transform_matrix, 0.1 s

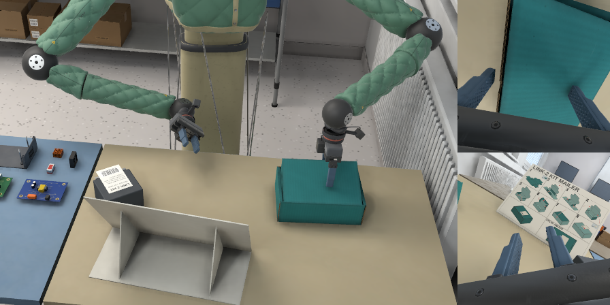R 593 -120 974, 99 11 4, 6 -76 65, 36. L 716 299 957, 11 -2 -99, 99 -10 11, 107. Base. Camera 2065 -174 2147, -77 9 -63, 9 100 4
right matrix: -0.104 0.059 0.993 0.593 0.639 -0.761 0.112 -0.120 0.762 0.646 0.041 0.974; gripper: 0.036
left matrix: 0.105 0.988 0.110 0.716 0.995 -0.104 -0.015 0.299 -0.004 0.111 -0.994 0.957; gripper: 0.107
base: 0.000 0.000 0.000

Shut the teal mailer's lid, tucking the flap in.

right matrix: -0.159 0.077 0.984 0.587 0.736 -0.655 0.170 -0.165 0.658 0.752 0.048 0.973
left matrix: 0.105 0.992 0.066 0.710 0.995 -0.104 -0.008 0.300 -0.001 0.066 -0.998 0.946; gripper: 0.106
